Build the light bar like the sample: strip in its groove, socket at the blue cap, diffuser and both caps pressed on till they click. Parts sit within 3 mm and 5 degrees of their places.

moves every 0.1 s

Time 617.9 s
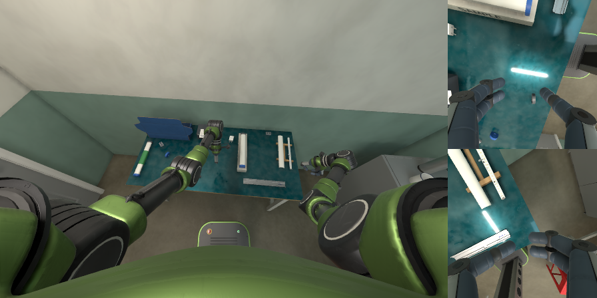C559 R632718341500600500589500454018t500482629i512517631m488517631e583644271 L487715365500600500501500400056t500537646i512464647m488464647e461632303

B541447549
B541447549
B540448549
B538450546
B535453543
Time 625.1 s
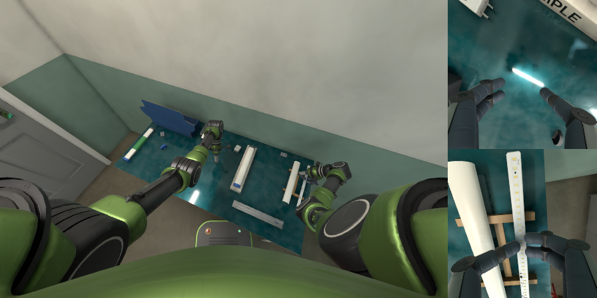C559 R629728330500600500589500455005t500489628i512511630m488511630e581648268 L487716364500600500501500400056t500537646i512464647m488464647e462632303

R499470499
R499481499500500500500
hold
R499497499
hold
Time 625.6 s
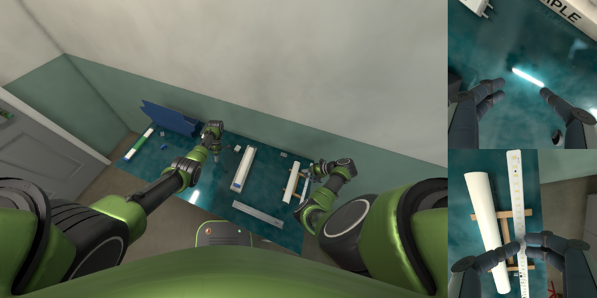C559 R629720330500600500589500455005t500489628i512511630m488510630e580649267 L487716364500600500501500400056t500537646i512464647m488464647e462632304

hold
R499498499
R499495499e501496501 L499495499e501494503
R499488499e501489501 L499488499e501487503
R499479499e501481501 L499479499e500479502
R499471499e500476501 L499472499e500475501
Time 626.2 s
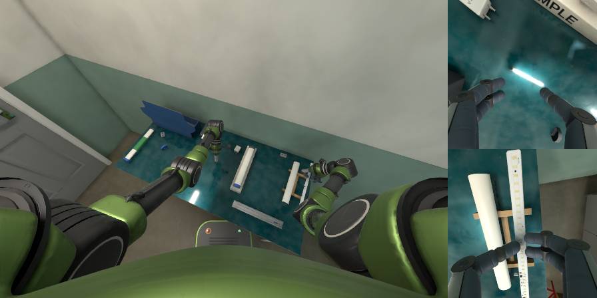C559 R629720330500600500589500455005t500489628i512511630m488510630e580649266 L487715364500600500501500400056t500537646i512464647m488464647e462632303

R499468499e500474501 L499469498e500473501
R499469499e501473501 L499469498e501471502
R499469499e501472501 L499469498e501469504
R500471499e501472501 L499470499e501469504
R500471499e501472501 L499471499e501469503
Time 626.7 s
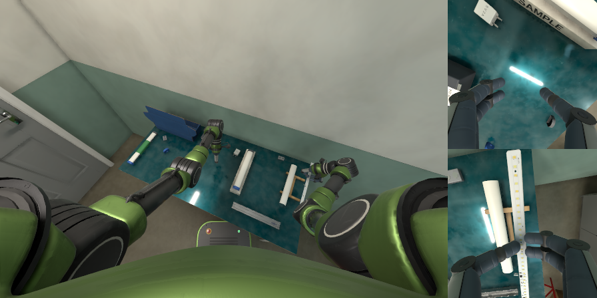C559 R629718330500600500589500455005t500489628i512511630m488510630e580649266 L487714365500600500501500400056t500537646i512464647m488464647e462632303

R499472499e501472501 L499471499e501470503
R499473499e501472501 L498473498e500471502
R499478499e502473502 L498478498e501470504
R499486499e502481502 L498486498e501478504
hold
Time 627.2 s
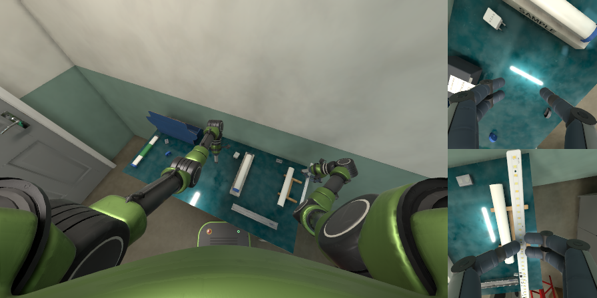C559 R629720330500600500589500455005t500489628i512511630m488510630e580648267 L487715364500600500501500400056t500537646i512464647m488464647e462631304

L499498499
hold
hold
hold
hold
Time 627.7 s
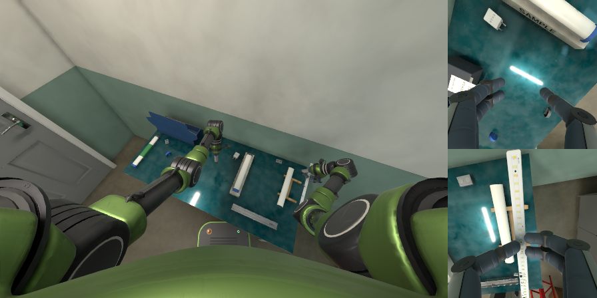C559 R629720330500600500589500455005t500489628i512511630m488510630e580649267 L487716364500600500501500400056t500537646i512464647m488464647e462632304

R491500495501498500500
R481503491501496500500
R462508482501492500500
R447512475501487499500
R435515469501482499500
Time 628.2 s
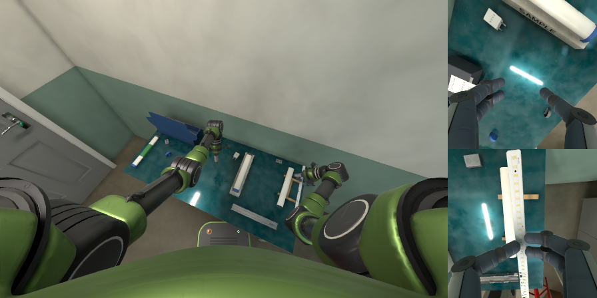C559 R616723324500600501594500465005t500489628i512511630m488511630e571652260 L487716364500600500501500400056t500537646i512464647m488464647e462632304

R430515467501479499500
R427515466502475500500
R427516465502472500500
R428516465502467500500
R428516465502464500500
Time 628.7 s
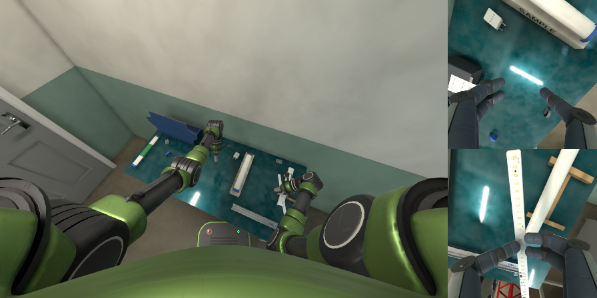C559 R585731310501600504600499506005t500489628i512511630m488511630e553655243 L487716365500600500501500400056t500537646i512464647m488464647e463632304

R428515465502460501500
R428515464502458501500
R429516464501457501500
R429517464501458501500
R429518465501461502500
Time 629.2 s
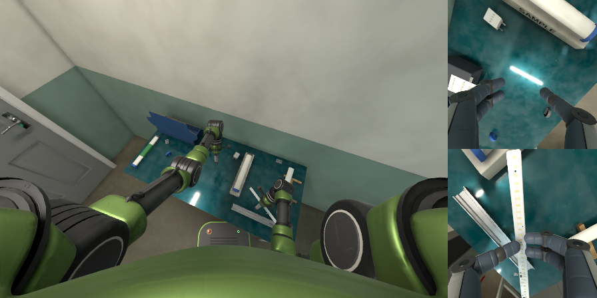C559 R554738295498600505578499563005t500489628i512511630m488510630e548653225 L487716365500600500501500400056t500537646i512464647m488464647e463631304

R429518466500464502500
R431518467500468502500
R435517469500473501500
R448514475500480501500
R462510482499486501500
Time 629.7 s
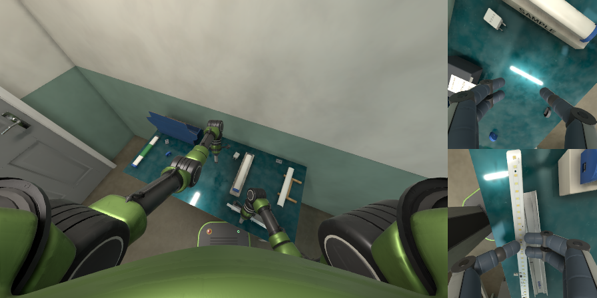C559 R527745282495600504544499590005t500489628i512511630m488510630e561652221 L487716365500600500501500400056t500537646i512464647m488464647e463631304

R479505491
R490502496
R496500499
R499499499500500501500
R499499500
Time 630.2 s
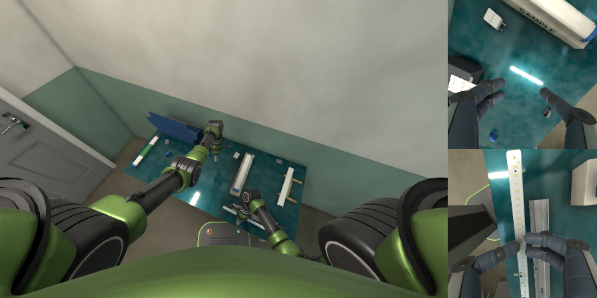C559 R524746280494600503540500591005t500489628i512511630m488510630e563652223 L487716365500600500501500400056t500537646i512464647m488464647e463631304

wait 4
R500500500
hold
hold
R500500499
hold
hold
R506502501
R513505503501499500500
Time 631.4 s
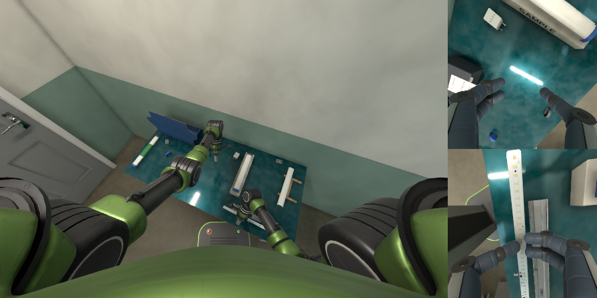C559 R524746281494600502540500591005t500489628i512511630m488510630e563652223 L487716365500600500501500400056t500537646i512464647m488464647e463631304

R525511507501498500500
R534517509500497499500
R535522509
R530525507500498499500
R519522505
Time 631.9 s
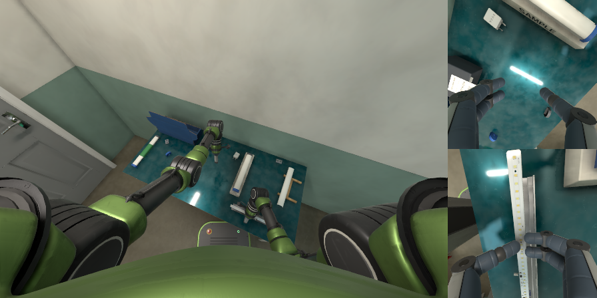C559 R537754284494600502538500593005t500489628i512511630m488510630e557653226 L487716365500600500501500400056t500537646i512464647m488464647e463631304

R509517502
R502510500
R500506499
hold
R500501499
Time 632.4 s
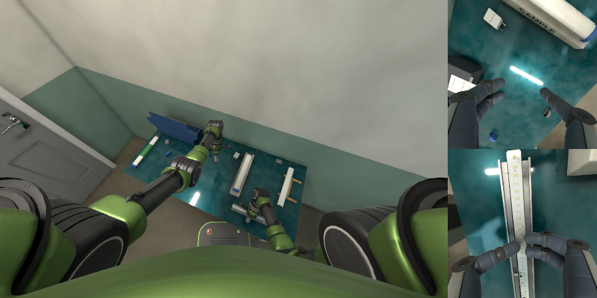C559 R539759285494600503537500593005t500489628i512511630m488510630e556654229 L487716365500600500501500400056t500537646i512464647m488464647e463631304

hold
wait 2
Rm500499499
Rt500499500i500501500m500502500
Rt500495501i500504501m500504501
Rt500494501i500505501m500505501
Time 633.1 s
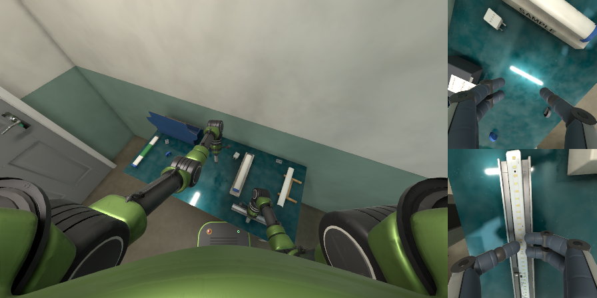C559 R539759285494600503537500593007t500487629i512512630m488512630e556654229 L487716365500600500501500400056t500537646i512464647m488464647e463631304

hold
hold
R499499499
R499498499
R499489499
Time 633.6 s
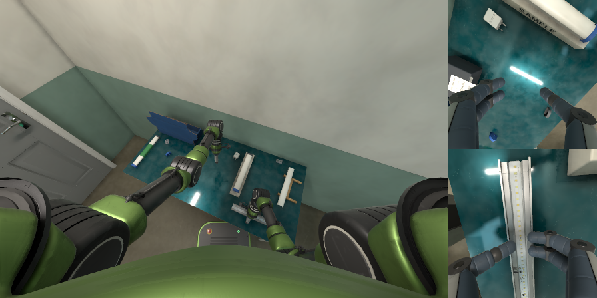C559 R539759285494600503537500593016t500483630i512516631m488515631e556654229 L487716365500600500501500400056t500537646i512464647m488464647e463631304

R500476499
R500469499
R500472499
R500480499
hold
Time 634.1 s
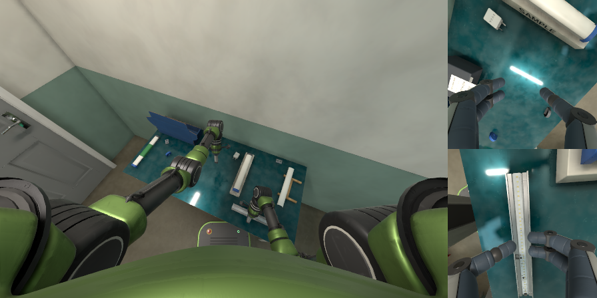C559 R539749285494600503537500593016t500483630i512516631m488516631e557653224 L487716365500600500501500400056t500537646i512464647m488464647e463631304

hold
hold
hold
Rt500498502i500502502m500503502
Rt500485512i500514511m500515511
Rt500464518i500535517m500536517
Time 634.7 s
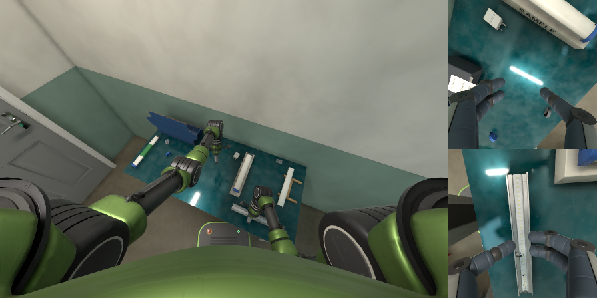C559 R539748285494600503537500593023t500479633i512519634m488519634e557652223 L487716365500600500501500400056t500537646i512464647m488464647e463631304

Rt500451514i500548514m500548514
Rt500458505i500543505m500543505
hold
Rt500489498i500513498m500512498
hold
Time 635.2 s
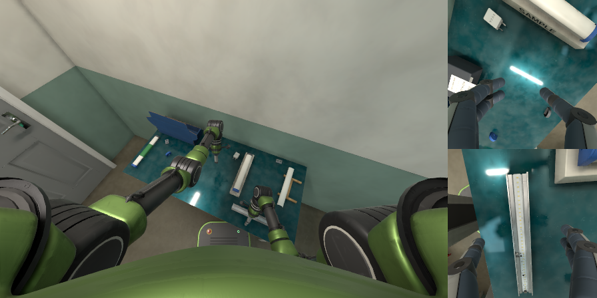C559 R539748285494600503537500593126t500427646i512572647m488572647e557652223 L487716365500600500501500400056t500537646i512464647m488464647e463631304

hold
R506494501502494500500t500508500i500491500m500491500
R516489504504486500500t500512500i500488500m500488500
R535486510506473499500m500489499
R554487517508462497500t500510499i500490499m500490499
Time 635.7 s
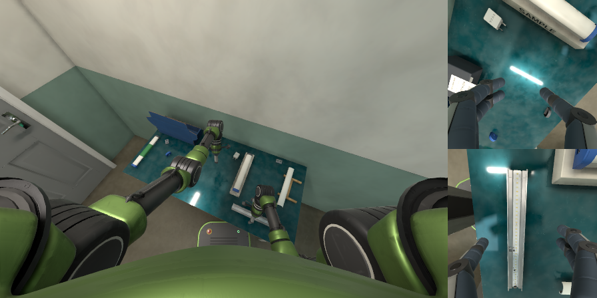C559 R544745287493600506523496597110t500436646i512563647m488562647e555652222 L487716365500600500501500400056t500537646i512464647m488464647e463631304

R569491523509453495500t500510499i500490499m500489499
R578495528507448494500t500511500i500489500m500488500
R582497531504446494500t500511500i500488500m500487500
R583497533501445493500t500512500i500488500m500487500
R581497534498446493500t500511500i500488500m500487500
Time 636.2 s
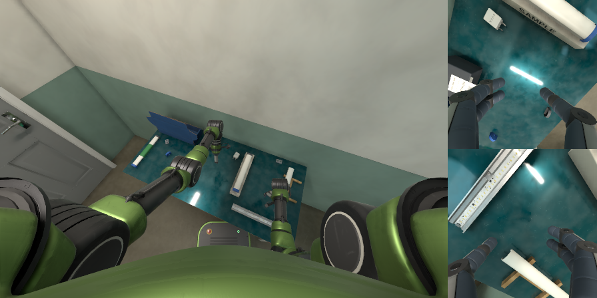C559 R576743299491599511451486586077t500451646i512547647m488545646e550654231 L487716365500600500501500400056t500537646i512464647m488464647e463631304

R575496533496449492500t500511500i500489500m500495500
R559496527495459492500t500505500i500495500m500495500
R541497519496471493500t500505500i500495500m500497500
R522498510498484495500i500498500m500496500
Ri500498500m500498500
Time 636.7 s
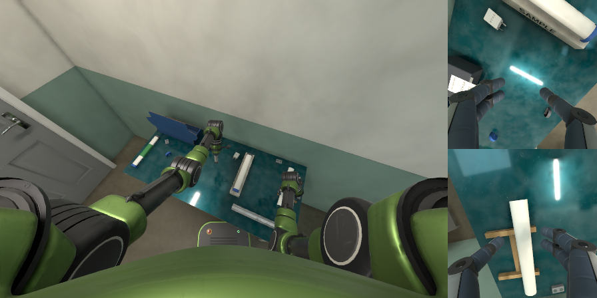C559 R600742310496600501412496547058t500462646i512537647m488537646e553655243 L487716364500600500501500400056t500537646i512464647m488464647e462632304

Rt500505499i500496500m500496500
R500499500500499499500t500501500i500499500m500500501
Rm500501500
Rm500501500
Rt500499500
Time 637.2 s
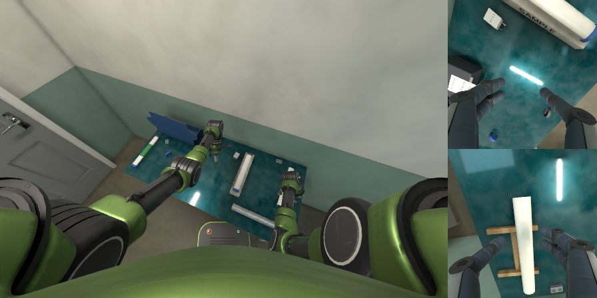C559 R601742310498600501411497545055t500464646i512535647m488536647e554655243 L487716365500600500501500400056t500537646i512464647m488464647e463632304

hold
hold
R501502504
R504507511
R508514524
R511521532
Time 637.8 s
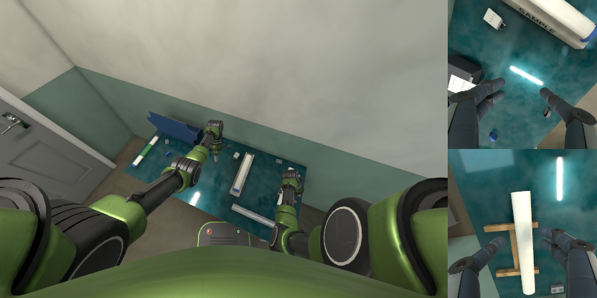C559 R602744314498600501411497545055t500463646i512535647m488536647e556655248 L487716365500600500501500400056t500537646i512464647m488464647e463632304

R510529529
R506534518
R502530507
R500521501501500500500
R499512499
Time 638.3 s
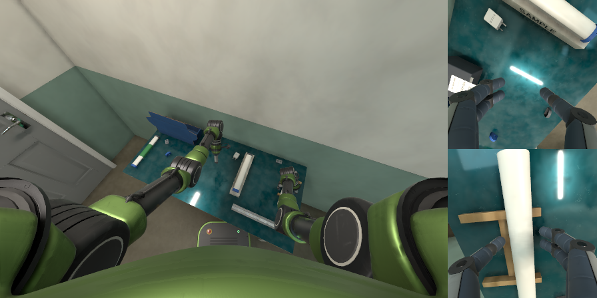C559 R605756321497600501411497545055t500463646i512535647m488536647e562653262 L487716364500600500501500400056t500537646i512464647m488464647e462632303

R499507498
hold
hold
hold
R499497499
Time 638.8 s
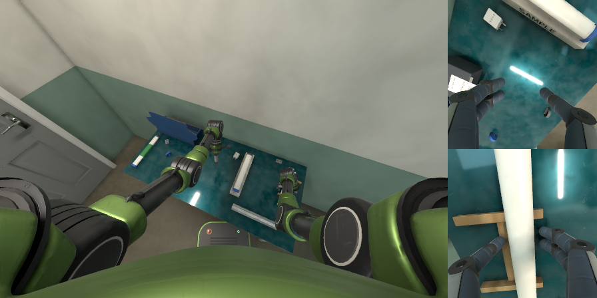C559 R605759322498600501411497545055t500463645i512535647m488536647e562653264 L487716365500600500501500400056t500537646i512464647m488464647e463632304

R499494499
hold
hold
hold
hold
Rt500504500i500496500m500496500
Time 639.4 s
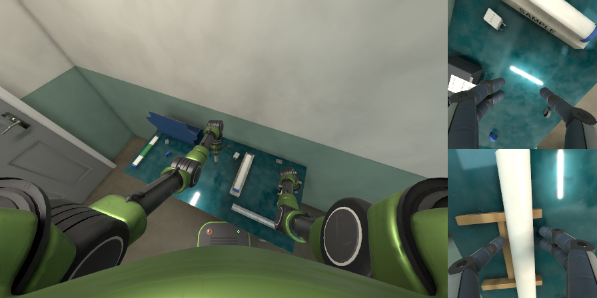C559 R605758322497600502411497545055t500463645i512535647m488536647e562653263 L487716364500600500501500400056t500537646i512464647m488464647e462632304

R500498500500501500500t500505500i500495500m500495500
Rt500505500i500495500m500495500
Rt500505500i500495500m500495500
Rt500505500i500495500m500495500
Rt500505500i500495500m500495500
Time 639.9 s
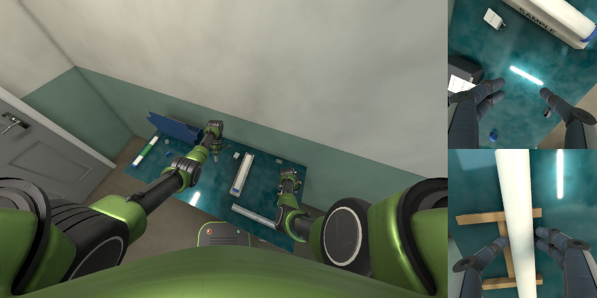C559 R605757322497600501411497546042t500470646i512529647m488529647e562653263 L487716364500600500501500400056t500537646i512464647m488464647e462632304

Rt500505500i500495500m500495500
Rt500505500i500495500m500495500
Rt500501500i500499500m500499500
Rt500506499i500496499m500496499
Rt500511497i500492498m500492498
Rt500514495i500489497m500490497
Rm500490497
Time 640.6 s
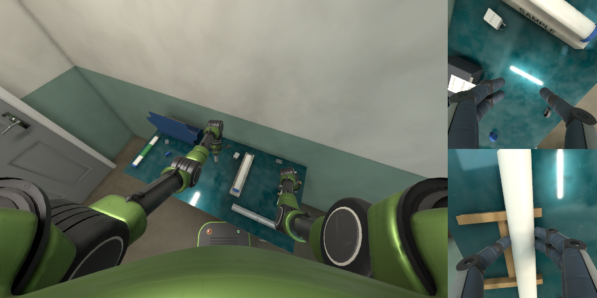C559 R605757322497600501411497546034t500474645i512526647m488526647e562653263 L487716364500600500501500400056t500537646i512464647m488464647e462632304

Rt500513496i500488497m500488497
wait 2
R499494499
R499488498
R499477499
R497469497500501500500
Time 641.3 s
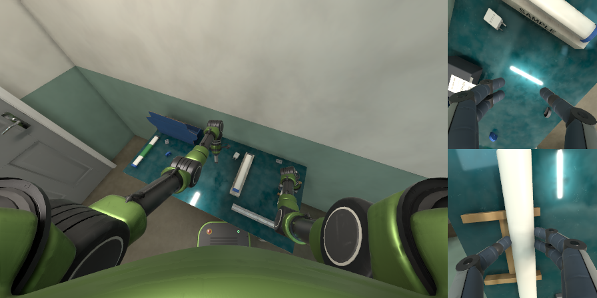C559 R605755322497600501411497546034t500474645i512526647m488526647e561653260 L487716364500600500501500400056t500537646i512464647m488464647e462632304

R484464492502509503500
R467465484504518506500
R449474476506528508500
R436484469506534508500
R429489465506537507500
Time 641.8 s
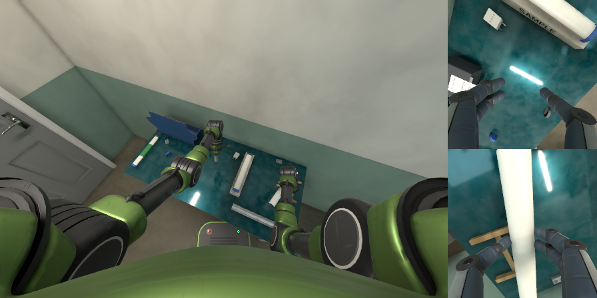C559 R590742315492599509428487568034t500474645i512526647m488526647e554655245 L487716364500600500501500400056t500537646i512464647m488464647e462632304

R428490463505538505500
R428490461503537503500
R429491460501537502500
R429495459499536501500
R430499459497536501500
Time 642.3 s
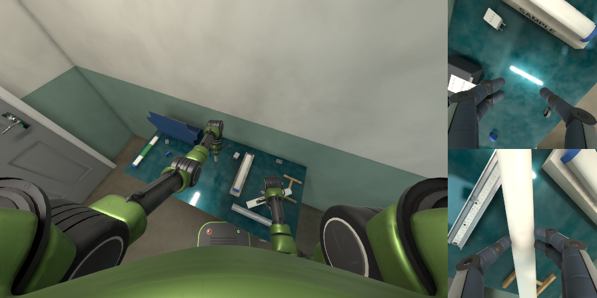C559 R559738300496598518475481595034t500474645i512526647m488525647e554653224 L487716365500600500501500400056t500537646i512464647m488464647e463631304

R430504458494535501500
R431508457492534501500
R434513458491533502500
R439516459490531503500
R452514467492525503500
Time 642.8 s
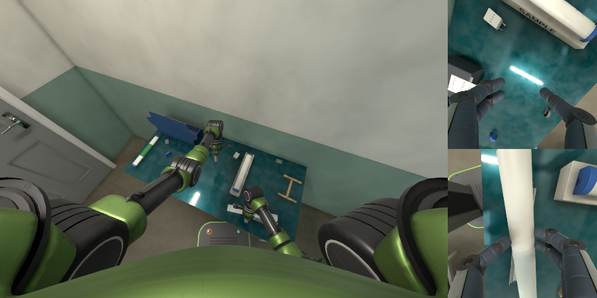C559 R531741282503600509524491597034t500474645i512526647m488525647e565651221 L487716365500600500501500400056t500537646i512464647m488464647e463631304

R465511476494518503500
R481507486496511502500
R491504493498505502500
hold
R499500499
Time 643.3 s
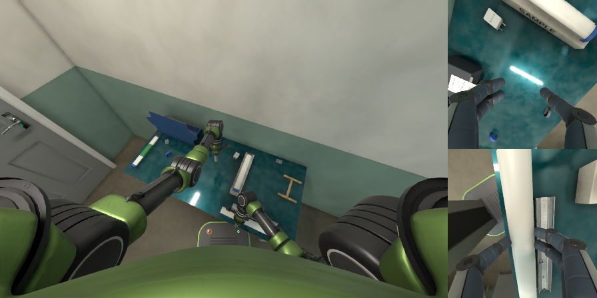C559 R522744276501600503539497592034t500474645i512526647m488525647e567652223 L487716365500600500501500400056t500537646i512464647m488464647e463631304

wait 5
R500500500
hold
hold
R499500499
hold
hold
hold
R506502502
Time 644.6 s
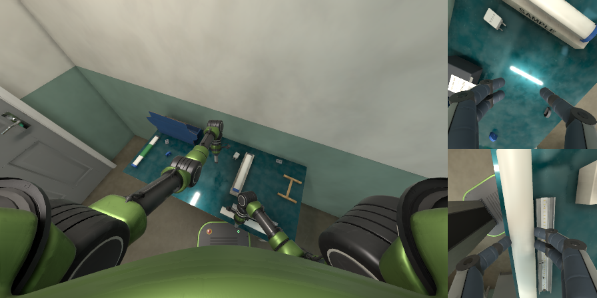C559 R522745276501600503539497592034t500474645i512526647m488525647e567652223 L487716365500600500501500400056t500537646i512464647m488464647e463631304

R515506505
R529511511500500499500
R539516516
R542522516500500498500
R536525514
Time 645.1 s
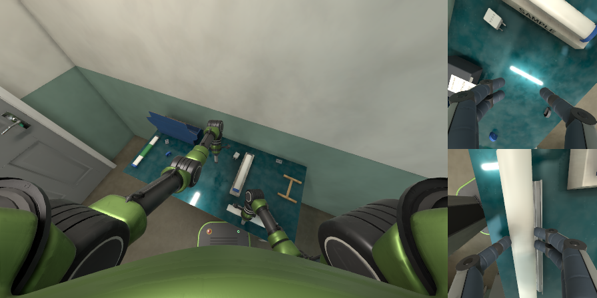C559 R534750282501600503540497592034t500474645i512526647m488525647e561652224 L487716365500600500501500400056t500537646i512464647m488464647e463631304

R524522508
R511516504
R503510500
R500506500 L500499498
hold
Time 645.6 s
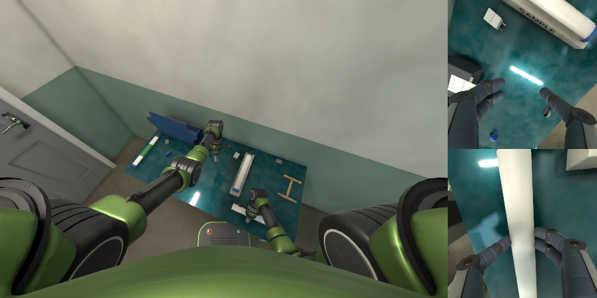C559 R540757284502600502539497592034t500474645i512526647m488525647e557653227 L487716365500600500501500400056t500537646i512464647m488464647e463631304

hold
hold
Rt500509498i500491497m500491498
Rt500503499i500497499m500497499
Rt500499500i500501500m500501500
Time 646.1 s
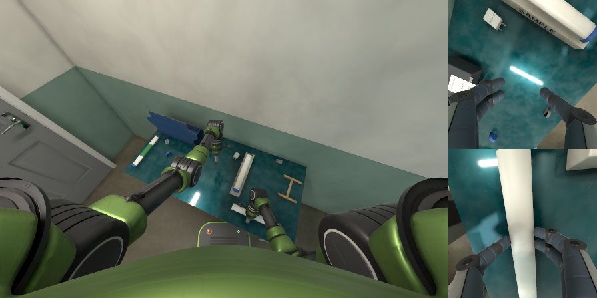C559 R540757284503600503539497592036t500473645i512526647m488526647e557653228 L487716365500600500501500400056t500537646i512464647m488464647e463631304

Rt500498500i500502500m500502500
Rt500497500i500504500m500503500
Rm500503500
R500500499
hold
Rt500499500
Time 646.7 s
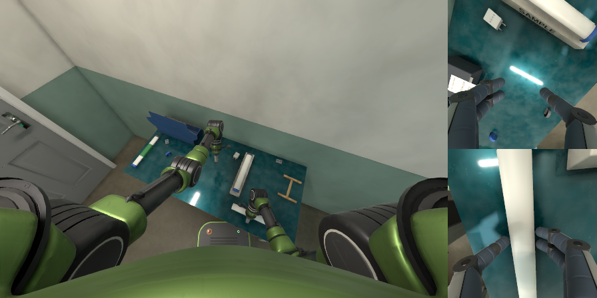C559 R540757284503600502539497592042t500470645i512530647m488530647e557653228 L487716365500600500501500400056t500537646i512464647m488464647e463631304

R502498498
R504496497
R509493495499500501500
R513491494
R516489493498500501500
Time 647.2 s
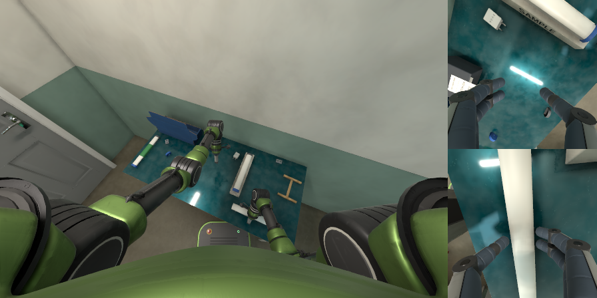C559 R542756283502600502539498592043t500469645i512530647m488530647e557653225 L487716365500600500501500400056t500537646i512464647m488464647e463631304

R516488493498500501500
R513490494
R509493495499500501500
hold
hold
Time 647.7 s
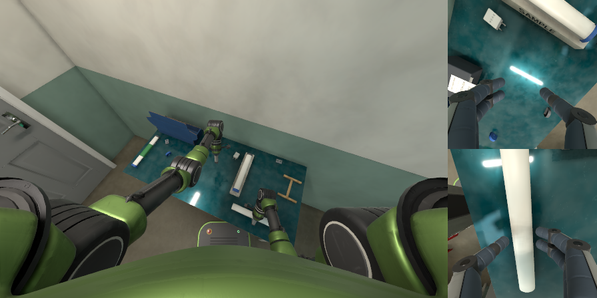C559 R548752281500600500540500592043t500469645i512530647m488530647e554652223 L487716365500600500501500400056t500537646i512464647m488464647e463631304

hold
hold
Rt500504501i500495500m500495500
hold
Rt500504500i500495500m500495500
Rt500506500i500495500m500495500
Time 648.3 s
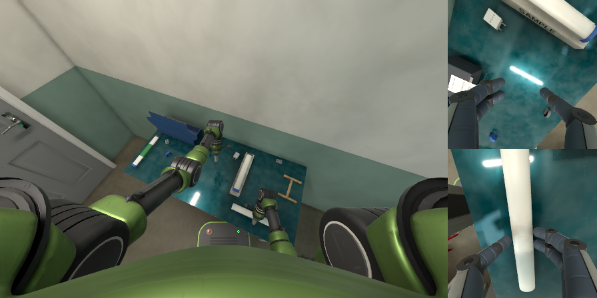C559 R548752281500600500539500592034t500473646i512525647m488525647e554652222 L487716365500600500501500400056t500537646i512464647m488464647e463631304

Rt500506500i500495500m500495500
Rt500505500i500495500m500495500
Rt500506500i500495500m500495500
Rt500506500i500495500m500495500
Rt500505500i500495500m500495500
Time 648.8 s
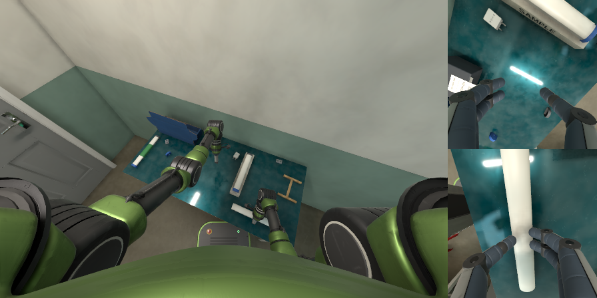C559 R548752281500600500539500592018t500482646i512518647m488518647e554652222 L487716365500600500501500400056t500537646i512464647m488464647e463631304

Rt500506500i500495500m500495500
Rt500506500i500495500m500495500
Rt500506500i500495500m500495500
Rt500506500i500495500m500495500
Rt500506500i500495500m500494500
